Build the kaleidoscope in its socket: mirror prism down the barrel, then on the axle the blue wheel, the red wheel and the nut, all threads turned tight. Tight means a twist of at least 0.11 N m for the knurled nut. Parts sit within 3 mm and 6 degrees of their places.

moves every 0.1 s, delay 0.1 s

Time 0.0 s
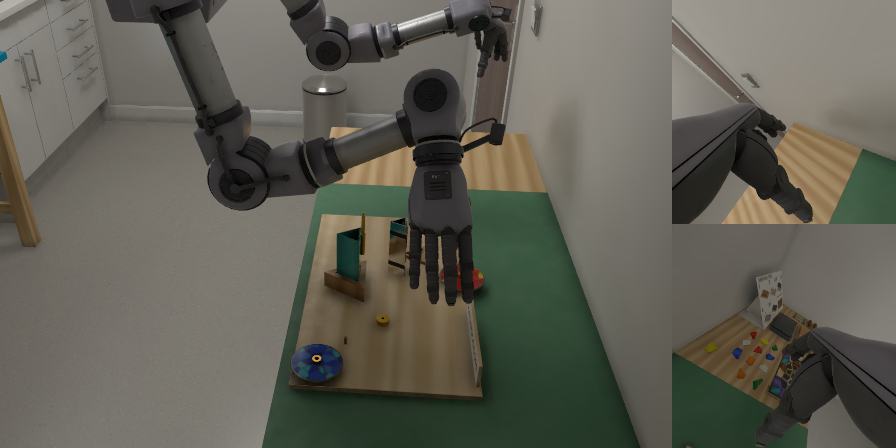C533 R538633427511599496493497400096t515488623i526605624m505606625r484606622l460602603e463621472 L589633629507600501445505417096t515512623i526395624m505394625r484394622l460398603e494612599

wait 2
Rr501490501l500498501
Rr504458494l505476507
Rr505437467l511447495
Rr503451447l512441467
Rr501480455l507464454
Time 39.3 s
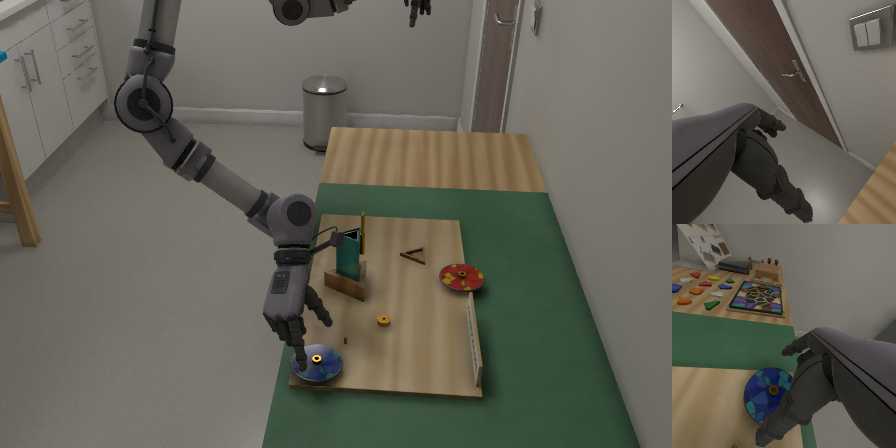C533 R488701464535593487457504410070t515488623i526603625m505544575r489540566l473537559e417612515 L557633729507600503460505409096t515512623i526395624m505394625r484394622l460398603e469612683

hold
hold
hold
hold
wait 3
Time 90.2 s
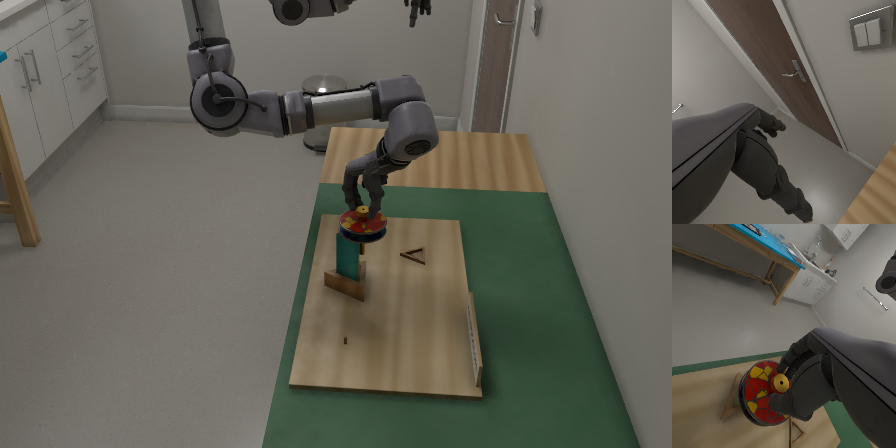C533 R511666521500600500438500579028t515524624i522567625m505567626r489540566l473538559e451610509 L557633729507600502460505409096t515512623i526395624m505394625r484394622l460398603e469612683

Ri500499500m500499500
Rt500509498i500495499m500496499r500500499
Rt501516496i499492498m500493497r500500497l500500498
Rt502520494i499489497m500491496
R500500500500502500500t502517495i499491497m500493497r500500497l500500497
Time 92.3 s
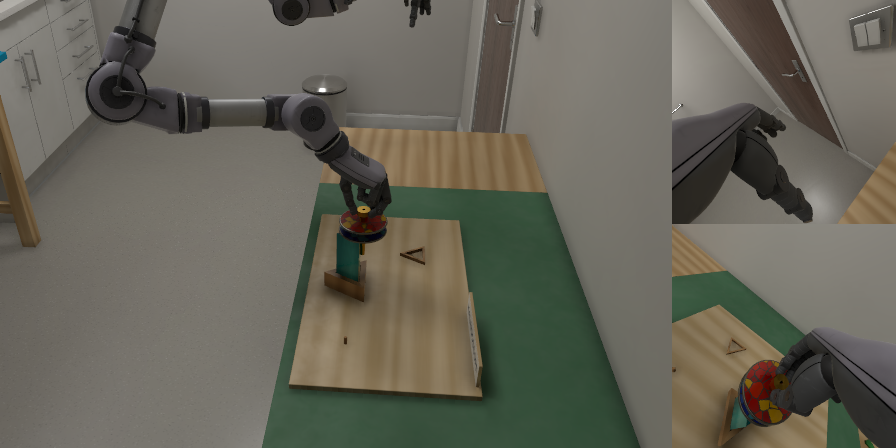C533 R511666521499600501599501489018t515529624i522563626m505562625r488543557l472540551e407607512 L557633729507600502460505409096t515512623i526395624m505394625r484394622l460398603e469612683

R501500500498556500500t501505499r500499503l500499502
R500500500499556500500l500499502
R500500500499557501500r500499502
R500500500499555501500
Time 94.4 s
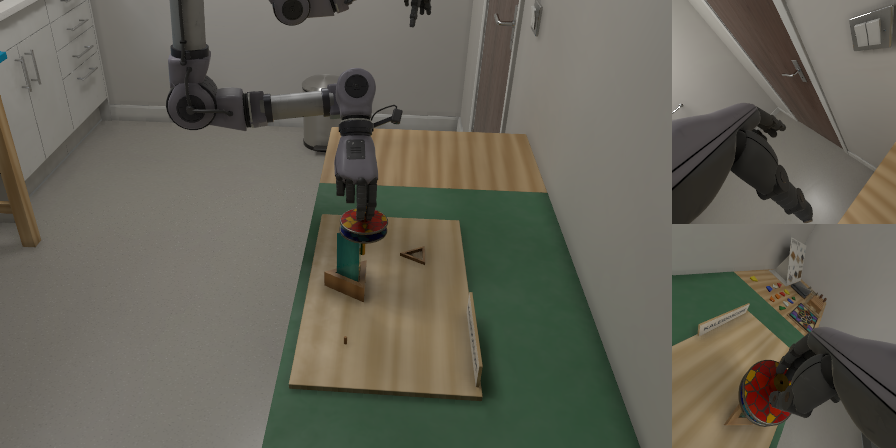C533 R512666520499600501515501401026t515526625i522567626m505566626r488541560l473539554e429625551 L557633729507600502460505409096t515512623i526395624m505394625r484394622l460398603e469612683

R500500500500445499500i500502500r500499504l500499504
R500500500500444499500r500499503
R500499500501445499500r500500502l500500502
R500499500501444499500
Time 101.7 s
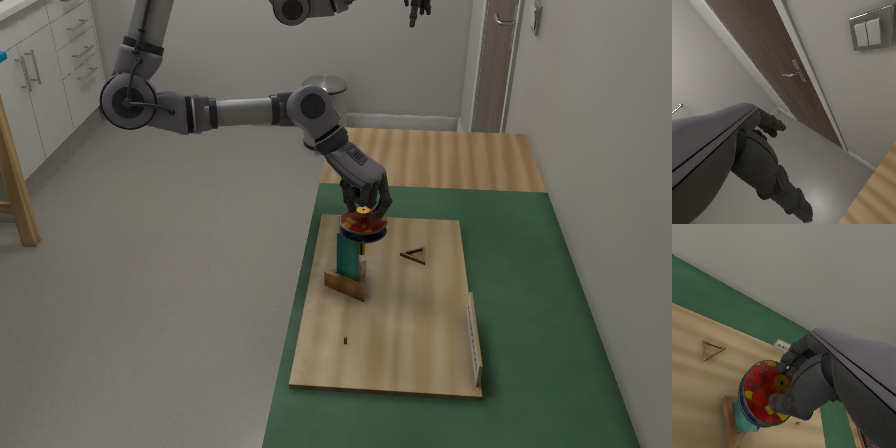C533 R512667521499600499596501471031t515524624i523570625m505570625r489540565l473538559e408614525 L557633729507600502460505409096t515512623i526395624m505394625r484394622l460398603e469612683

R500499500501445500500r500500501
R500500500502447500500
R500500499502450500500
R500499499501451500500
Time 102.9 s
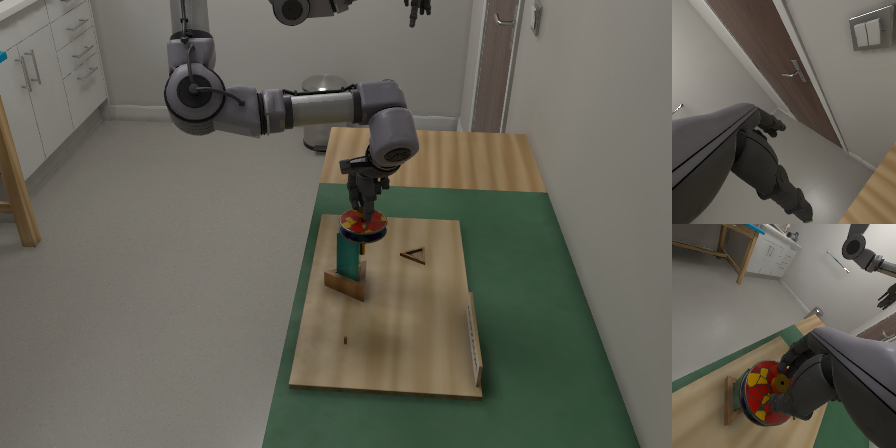C533 R511667521501600500462500593031t515524624i523570625m505570625r489540566l473538559e443604500 L557633729507600503460505409096t515512623i526395624m505394625r484394622l460398603e469612683

R500499499500477502500
R500499500500490502500
hold
hold
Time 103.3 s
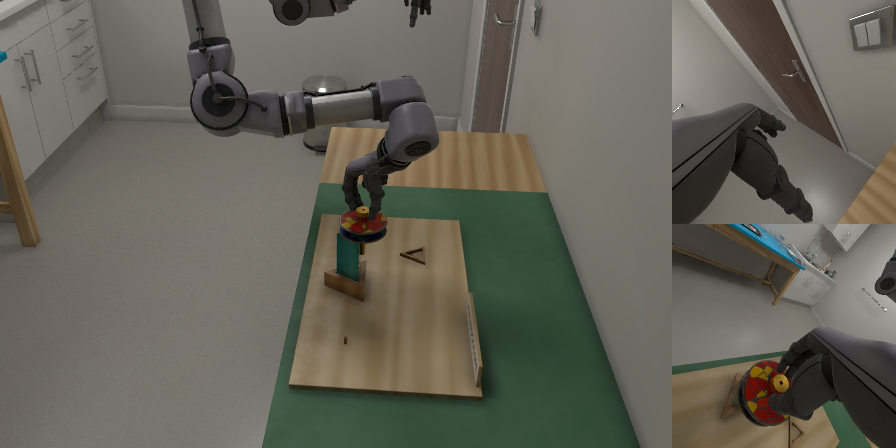C533 R511666520500600501438499579031t515524624i523570625m505570625r489540566l473538559e451610509 L557633729507600503460505409096t515512623i526395624m505394625r484394622l460398603e469612683

Rt500501500i500499500
Rt500504500i500496500m500496500
Rt500505500i500495500
Rt500505500i500495500m500496500
Rt500501500i500499500m500501500
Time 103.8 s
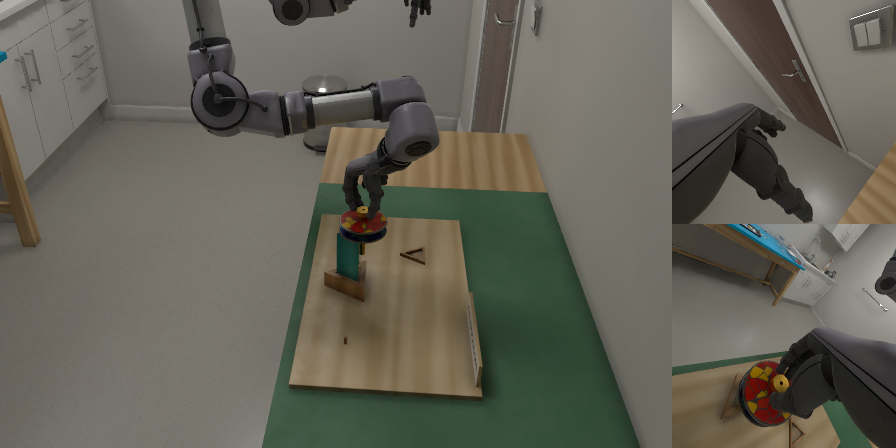C533 R511666520499600501438499579025t515527624i522566625m505567625r489540566l473538559e451610509 L557633729507600502460505409096t515512623i526395624m505394625r484394622l460398603e469612683

Rt501510498i500496499m500497499r500500498l500500499
Rt502516495i499493498m500494498r500500497l500500497
Rt501511497i500496499m500496499r500500497
Rt501510497i500494498m500496499r500500497l500500498
R500500500500508500500t501511497i499493498m500495498r500500497l500500498
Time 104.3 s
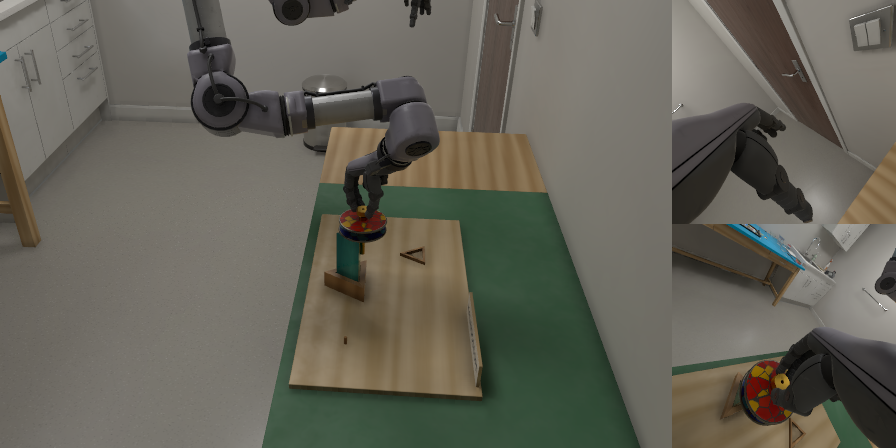C533 R511666520499600501438499579018t515531624i522564625m505565625r489540564l473538557e451610509 L557633729507600503460505409096t515512623i526395624m505394625r484394622l460398603e469612683

R500500500499519500500t501512496r500500497l500500498
R499500499499534500500r500500497l500500498
R500500500500547499500t502515496i499491498m500492498r500501497l500501498
R500500500500553499500t503517495i499490497m500492497r500501497l500501498
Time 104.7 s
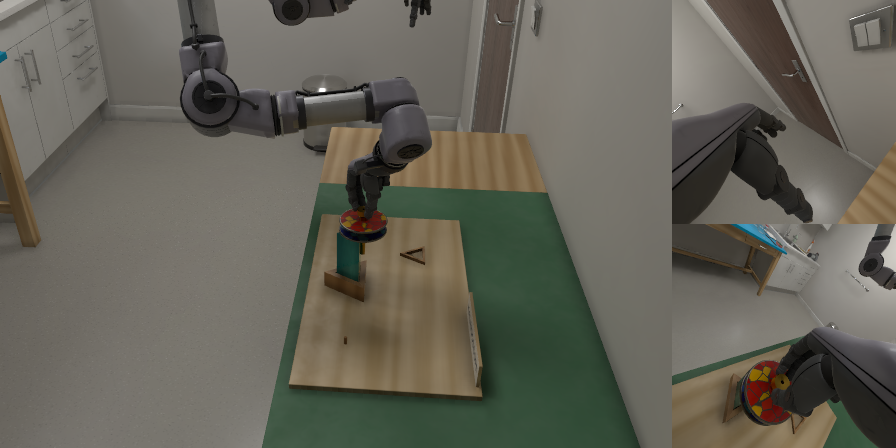C533 R511666520499600500460500592018t514531624i522564625m505564624r489540560l473538554e446606503 L557633729507600502460505409096t515512623i526395624m505394625r484394622l460398603e469612683

R500500500500556499500t503519494i499490497m500491497l500501498
R500500501501555499500t503518494i499491497m500492497r500501498l500501498
R500500500501554499500t503516495i499493498m500494498
R500501500500550499500t503515496r500502499l500501499
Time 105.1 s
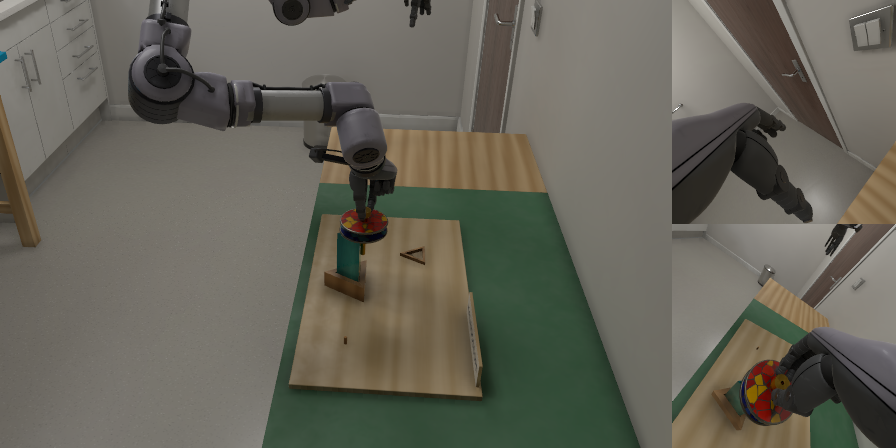C533 R511666520499600499535501594017t514531624i522562625m505563624r488541557l473539552e430592488 L557633729507600502460505409096t515512623i526395624m505394625r484394622l460398603e469612683

R500500501500549499500t503514496
R500500501500549499500i499493498
R500500500499551499500t502513496i500494498m500495498
R500500500499554499500
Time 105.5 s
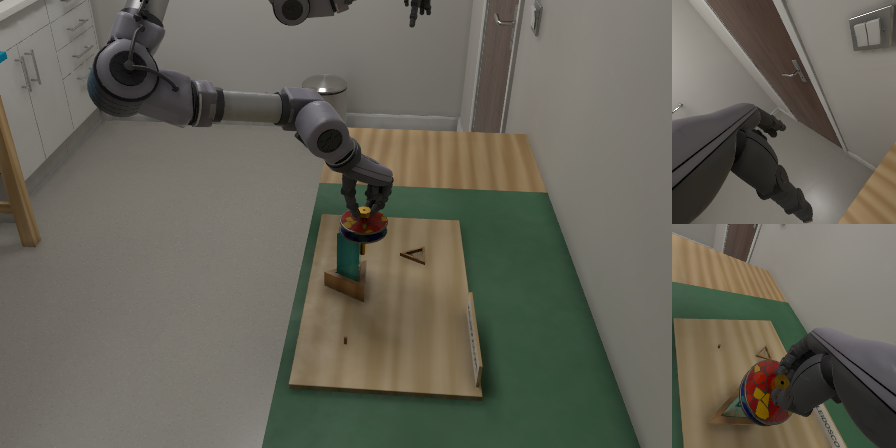C533 R511666521499600501587501550018t515530624i522563625m505563624r488543555l472540551e416593492 L557633729507600502460505409096t515512623i526395624m505394625r484394622l460398603e469612683

R500500500499554499500t502512496
R501500500499556500500
R501500500499556500500t502513496i499493498
R501500500498557500500t502515496i499492498m500494498
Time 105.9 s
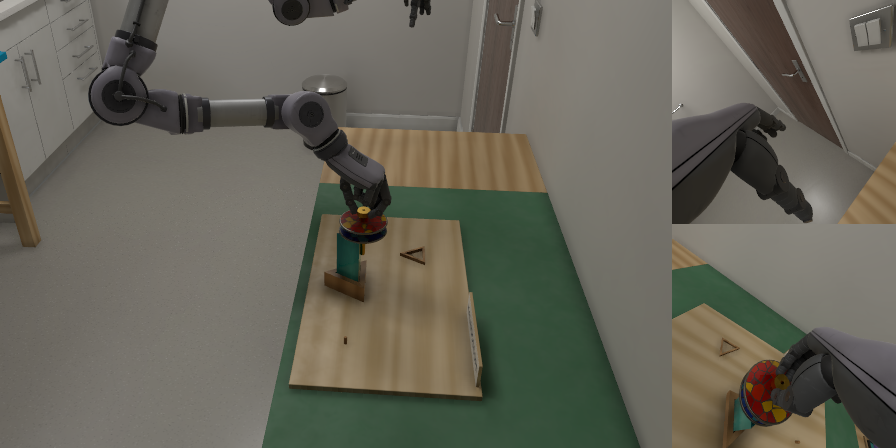C533 R511666521499600501597501476018t515530624i522563625m505563624r488543556l472540551e407610517 L557633729507600503460505409096t515512623i526395624m505394625r484394622l460398603e469612683

R500500500498555501500t502516496
R500500500499556501500
R500500500499556501500t502515496
R500500500499556501500t502513496i500494498m500495498
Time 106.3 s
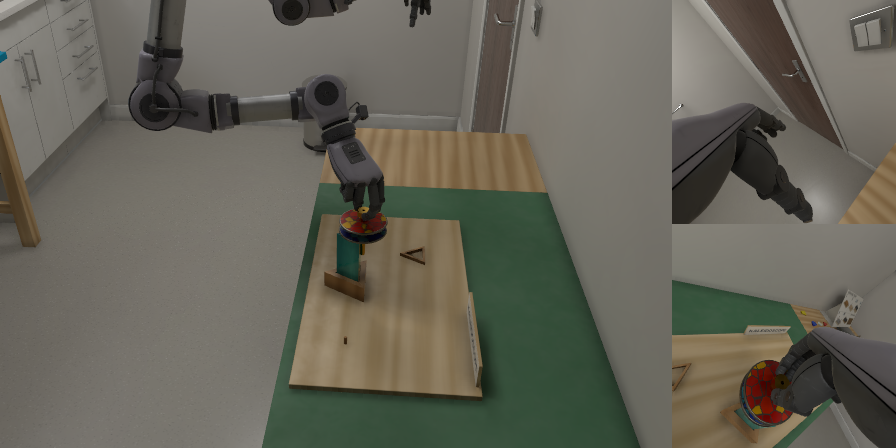C533 R512666520500600501551501414018t514530624i522563625m505563624r488543556l472540551e417622544 L557633729507600503460505409096t515512623i526395624m505394625r484394622l460398603e469612683

R500500500499556501500t502511496
R500500500499549501500t502510497i500495498m500496498
R499500500499538502500m500496499
R499499500500524502500t503514496i500494498m500495498
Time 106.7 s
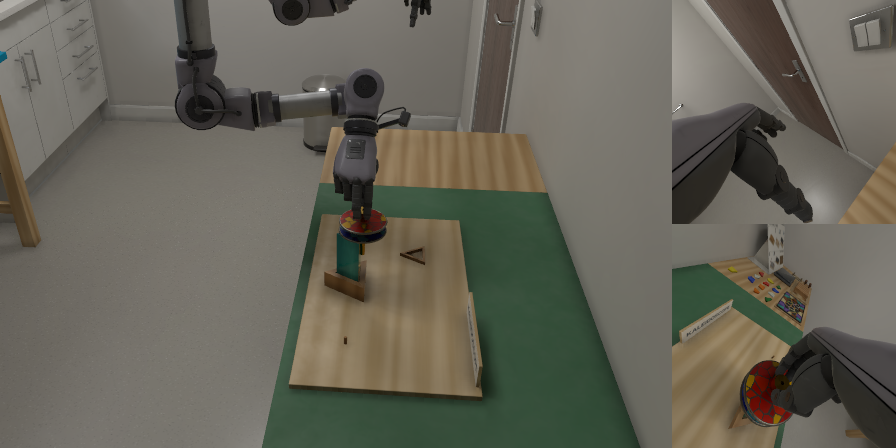C533 R512667520501600501479501402018t514530624i522563625m505563624r488543556l472540551e435625552 L557633729507600503460505409096t515512623i526395624m505394625r484394622l460398603e469612683

R500500500500510501500t503517495i499492498m500493498
hold
hold
R499500500500498500500t502515496
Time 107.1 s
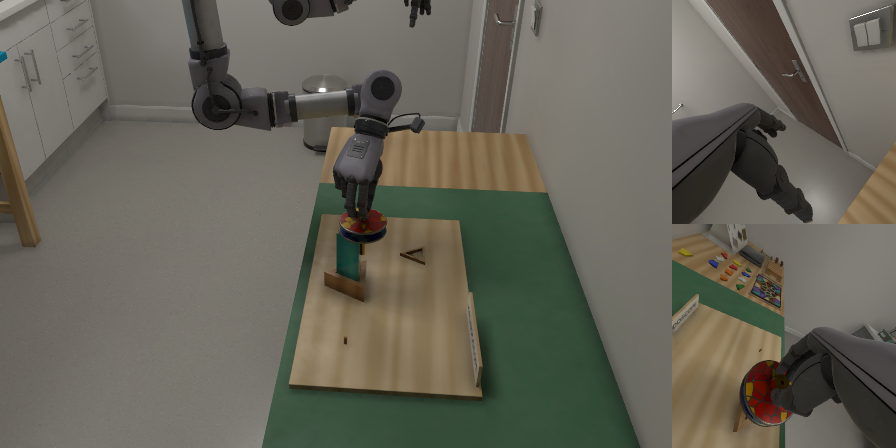C533 R512667520500600500458500409017t515530624i522563625m505563625r488543556l472540551e441625551 L557633729507600503460505409096t515512623i526395624m505394625r484394622l460398603e469612683

R499500500500495500500t501507498i500497499m500497499
R499500500500487500500t500499500i500501500m500501500
R500500500500478500500
R500500500500464500500m500501500
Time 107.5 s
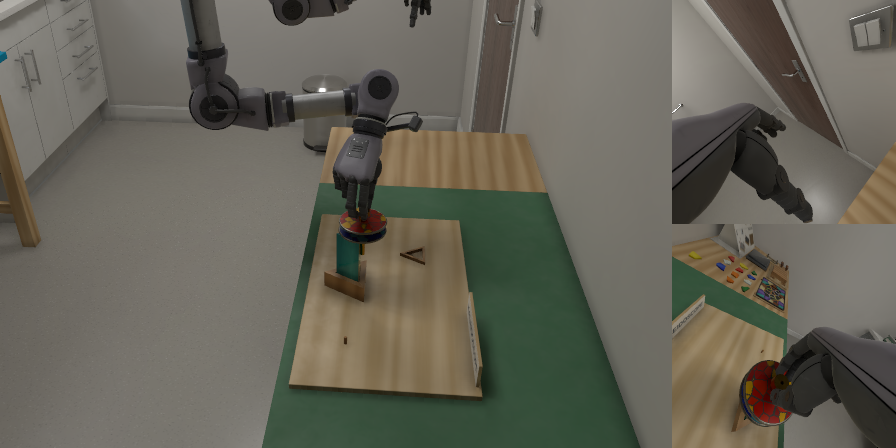C533 R512666520500600500466500406019t515529624i522564625m505564625r488543556l472540551e439625552 L557633729507600502460505409096t515512623i526395624m505394625r484394622l460398603e469612683

R500500500500452500500t499500500i500501500m500501500
R499500500500445500500t499499500i500502500m500502500
R499500500500445499500t500496500i500504500m500504500
R500500500500445499500m500503500
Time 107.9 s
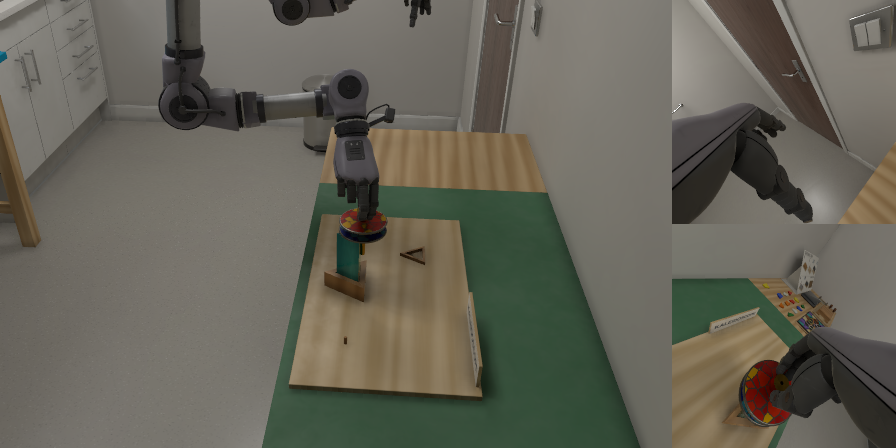C533 R511667520499600500527500404023t515528624i522566625m505565625r488543556l472540551e424624549 L557633729507600502460505409096t515512623i526395624m505394625r484394622l460398603e469612683

R500500500501444499500
R500499499501445499500i500501500m500501500r500498504l500499504
R500499500501445499500i500501500r500497506l501498505
R500499500501444499500m500501500r500498507l501498506
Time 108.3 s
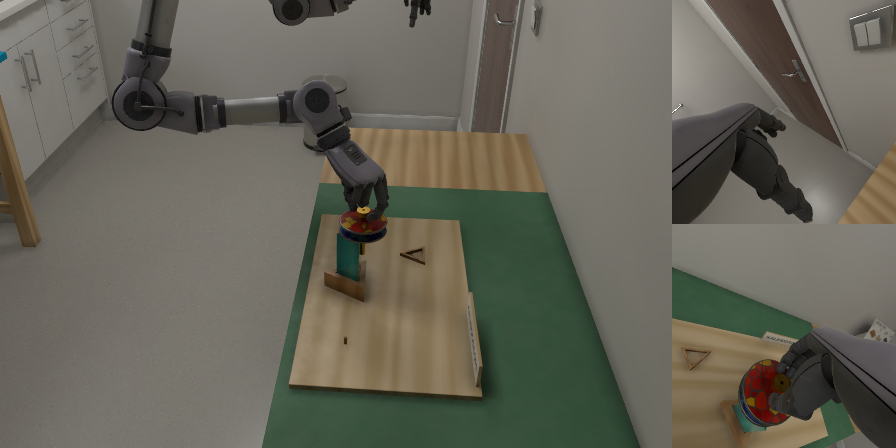C533 R512667520499600500587501450029t515524624i522569625m505568625r488543557l472540552e409616530 L557633729507600502460505409096t515512623i526395624m505394625r484394622l460398603e469612683

R500499500501445500500r500499506l500499504
R500499500501446500500l500500503
R500499500501448500500r500500502l500500502
R500500500501450500500r500500501
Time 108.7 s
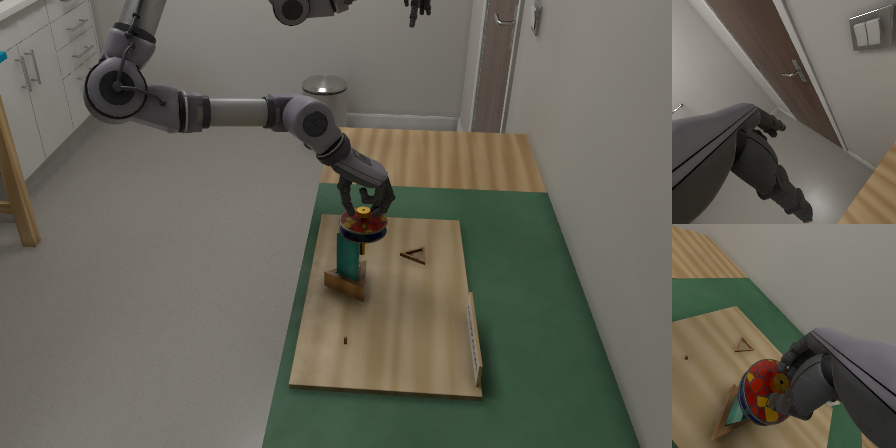C533 R511667521499600499597501526030t515524624i522570625m505569625r489540565l473538558e410600501 L557633729507600502460505409096t515512623i526395624m505394625r484394622l460398603e469612683

R501499499501452500500r500500501
R501499500502450501500
R501498500502449501500
R501498501502446500500
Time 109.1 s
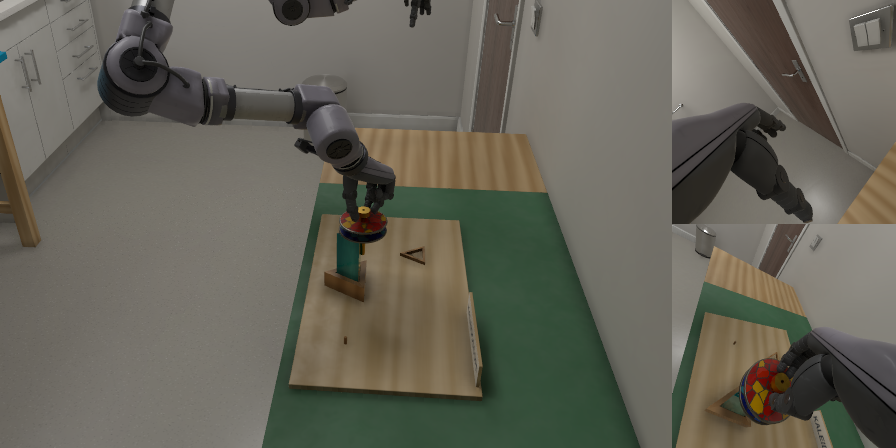C533 R511667520500600499558501582030t515524624i522570625m505569625r489540566l473538559e425590488 L557633729507600503460505409096t515512623i526395624m505394625r484394622l460398603e469612683

R500499501501444500500
R500499501501444501500
R500499500500445501500
R501499500500453501500
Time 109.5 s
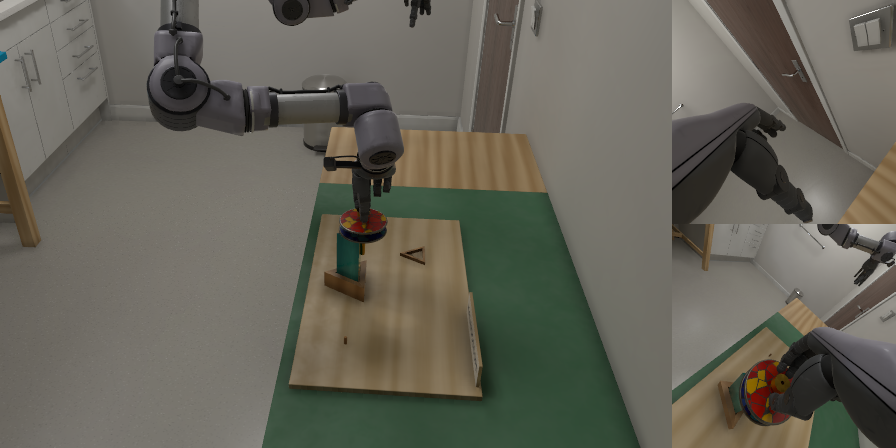C533 R511667520501600500485500599030t515524624i522570625m505569625r489540566l473538559e440601496 L557633729507600503460505409096t515512623i526395624m505394625r484394622l460398603e469612683

R500499500500465502500
R500499500499481502500
hold
hold
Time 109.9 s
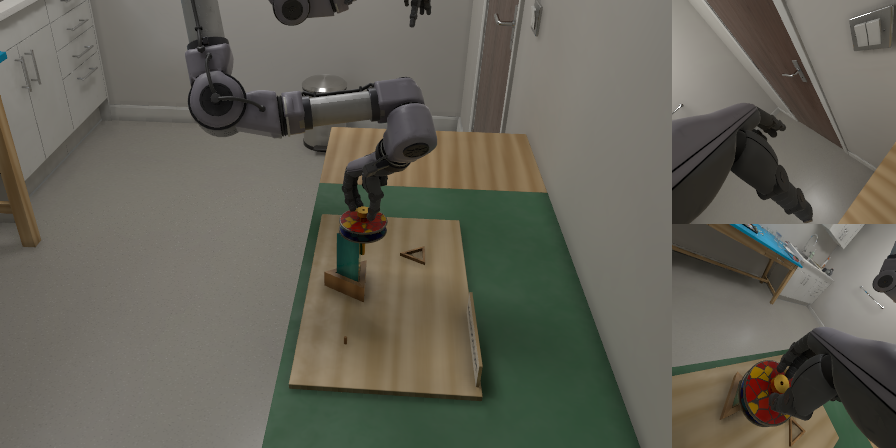C533 R511667520500600501439499579030t515524624i522570625m505569625r489540566l473538559e450610509 L557633729507600503460505409096t515512623i526395624m505394625r484394622l460398603e469612683

hold
Rt500503500i500497500m500497500
Rt500505500i500495500m500496500
Rm500496500
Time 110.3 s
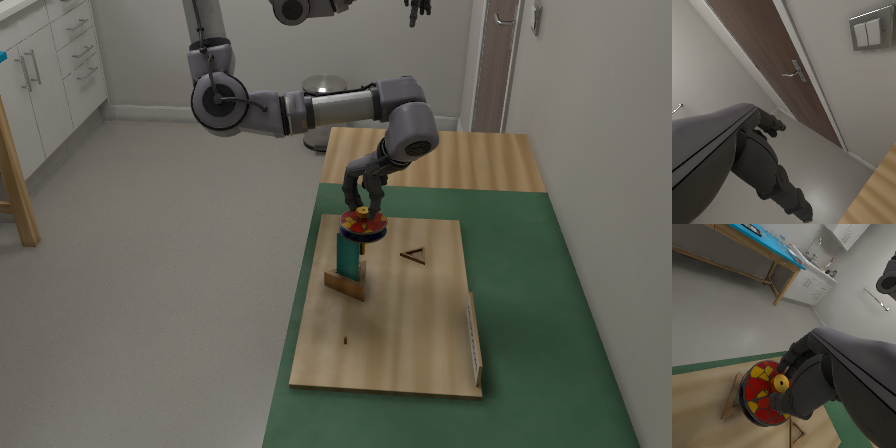C533 R511667520500600500438500579027t515526624i522568625m505568625r489540566l473538559e451610510 L557633729507600502460505409096t515512623i526395624m505394625r484394622l460398603e469612683

Rt500504500i500496500m500496500
Rt501507498i500497499m500498499r500500499
Rt502518494i499492497m500493497r500500497l500500498
Rt503527489i499487495m500489495
Rt503524491m500490496r500500497l500500497
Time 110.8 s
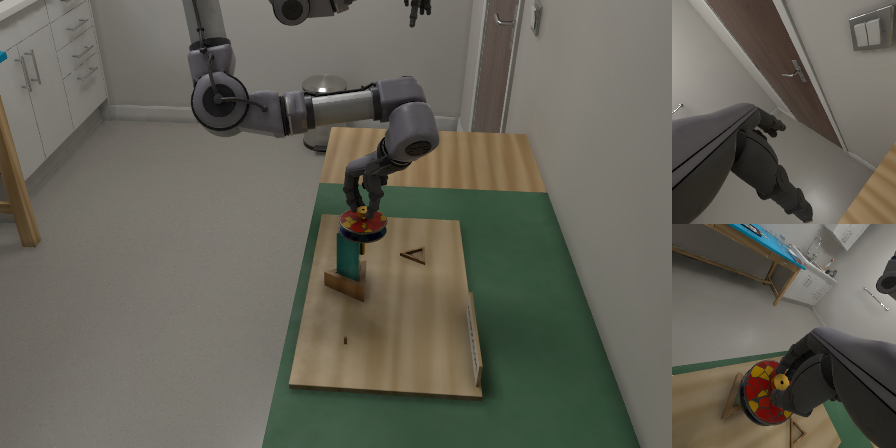C533 R511667520500600500438500579018t515530624i522564625m505564624r489540565l473538559e451610510 L557633729507600503460505409096t515512623i526395624m505394625r484394622l460398603e469612683

R500499500500506500500t503524491i499486496m500489496r500500497
R500500500500517500500l500500498
R499500500500531500500t503522492i499487496m500490496r500500497l500500498
R500500500500544499500t503520493i499488496m500492496l500500498
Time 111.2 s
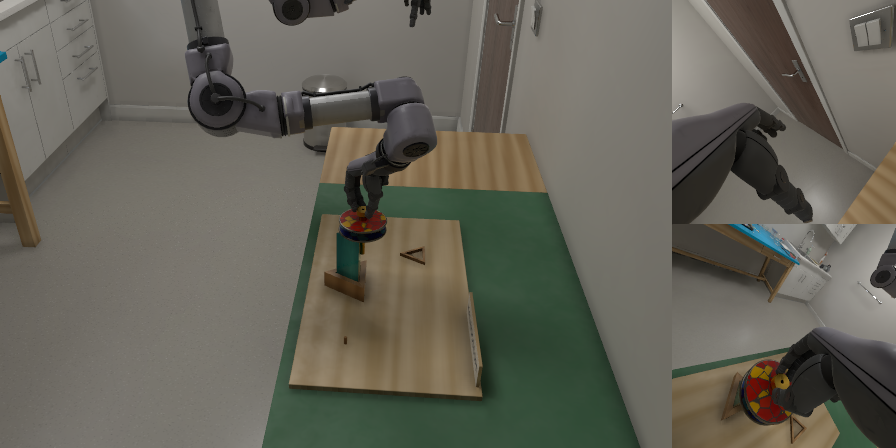C533 R511667521499600500447500585017t514531623i522564625m505563624r489540561l473538556e449609507 L557633729507600503460505409096t515512623i526395624m505394625r484394622l460398603e469612683

R500500500500552499500t503517495i499490497m500493498r500501497l500501498
R500500500500556499500t503515495i499491497m500494498l500501498
R500500500501556499500t503514496i499492498m500495499r500501498l500501498
R500500501501554499500t503513496r500501499l500501498
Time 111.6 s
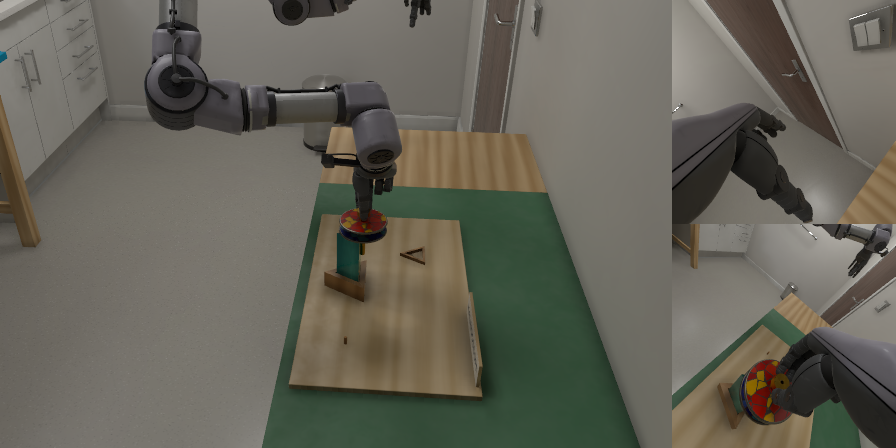C533 R511667520499600499512501599017t514531624i522564625m505563624r488541558l473538553e435597492 L557633729507600502460505409096t515512623i526395624m505394625r484394622l460398603e469612683

R500500501500552499500i499493498m500496498r500501499
R500500501500548499500r500501499l500501499
R500500501500548499500t502512497r500501499
R500500501500550499500
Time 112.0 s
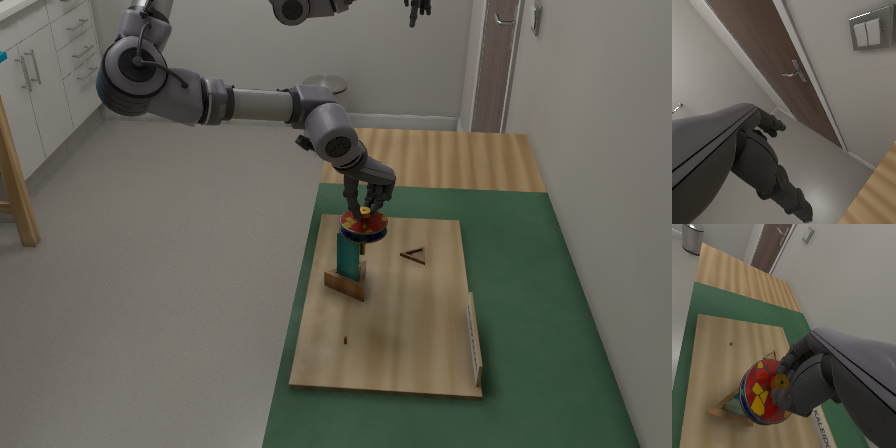C533 R511667520498600500575501566018t515531624i522564625m505563624r488542556l472539551e420591489 L557633729507600502460505409096t515512623i526395624m505394625r484394622l460398603e469612683

R500500501500553499500t502514496
R501500501499556499500t502516495i499491497m500494498
R501500500498556499500
R501500500498556500500
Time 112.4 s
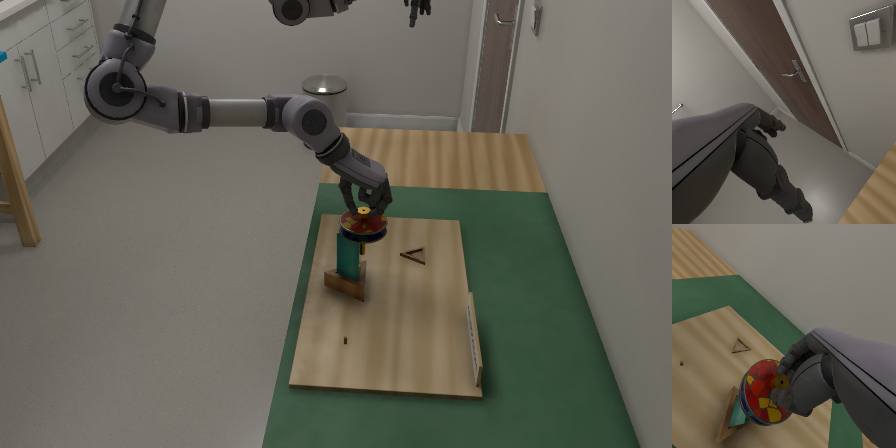C533 R511667521499600501600501498018t515530624i522564625m505563624r488543556l472540551e408605509 L557633729507600502460505409096t515512623i526395624m505394625r484394622l460398603e469612683

R500500500499557500500
R500500500499556500500
R500500500499556500500
R500500501499555501500
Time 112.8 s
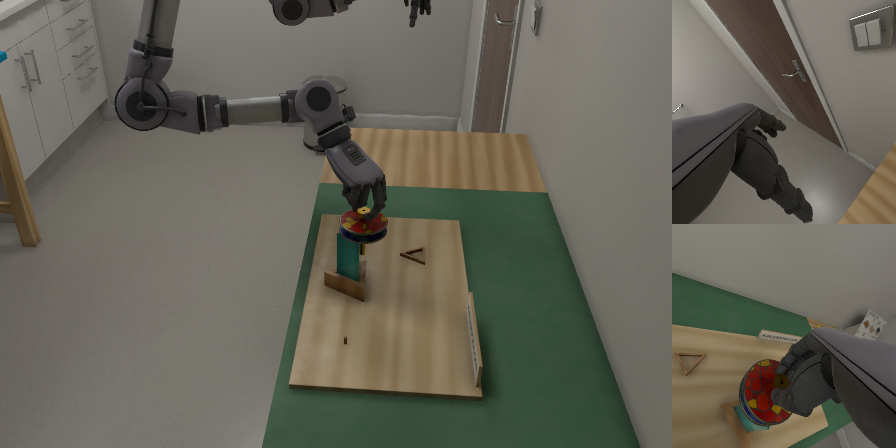C533 R511667520500600501569501428017t515530624i522564625m505562624r488543556l472540551e412620538 L557633729507600503460505409096t515512623i526395624m505394625r484394622l460398603e469612683

R500500500499556501500
R501500500499556501500
R500500500499550501500
R500499500499541501500
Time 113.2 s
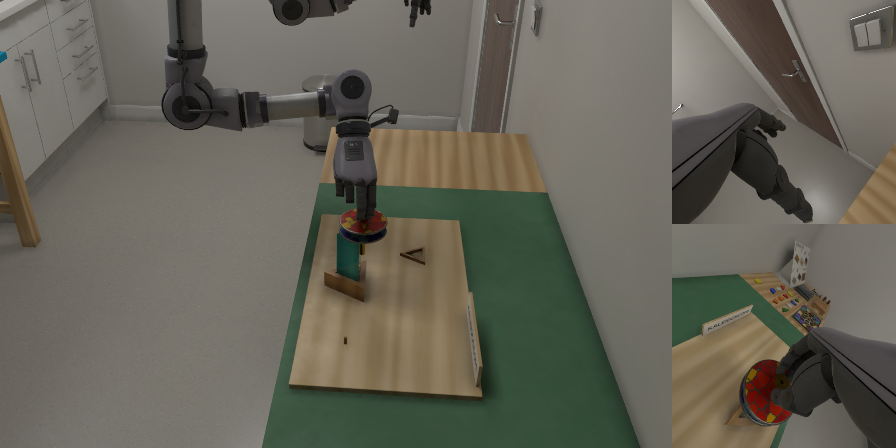C533 R512667520501600501499501400017t515530624i522563625m505562624r488543556l472540551e430625551 L557633729507600503460505409096t515512623i526395624m505394625r484394622l460398603e469612683

R499499500499527502500
R500500500500513501500
hold
hold
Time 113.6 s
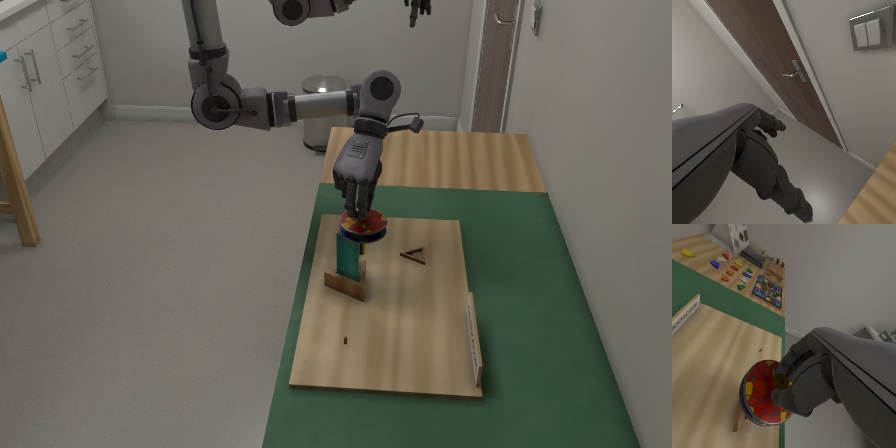C533 R512667520500600500459500409017t515530624i522564625m505562624r488543556l472540551e441625552 L557633729507600503460505409096t515512623i526395624m505394625r484394622l460398603e469612683

hold
R500500500500498501500t501508498i500495499m500497499
R500500500500495500500t501500500i500499500m500499500
R500500500500488500500t500499500i500501500m500501500
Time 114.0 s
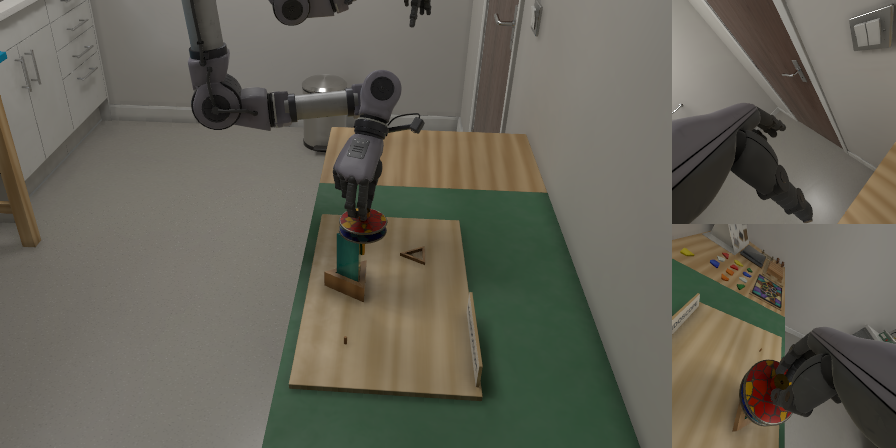C533 R512667520500600500460500408018t515530624i522564625m505563624r488543556l472540551e441625552 L557633729507600502460505409096t515512623i526395624m505394625r484394622l460398603e469612683

R500500500500478500500
R500500500500464500500t499500500i500501500m500502500
R499500500500452500500t500499500i500501500m500502500
R499500500500447500500t500496500i500504500m500504500
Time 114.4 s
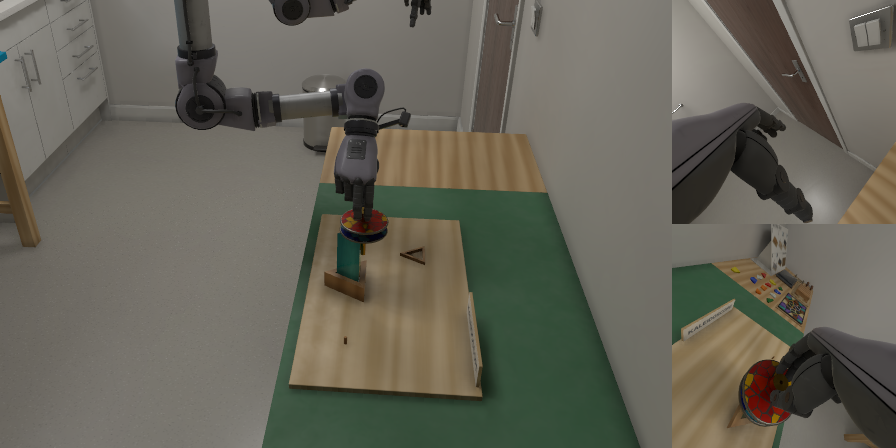C533 R512667520499600500497500400022t515528624i522566625m505564624r488543556l472540551e434625552 L557633729507600502460505409096t515512623i526395624m505394625r484394622l460398603e469612683

R500500500500445499500i500503500
R500500499501445499500r500499501l500500501
R500500500501445499500m500502501r500499505l500499504
R500499500501444499500i500501500r500499505l501498505
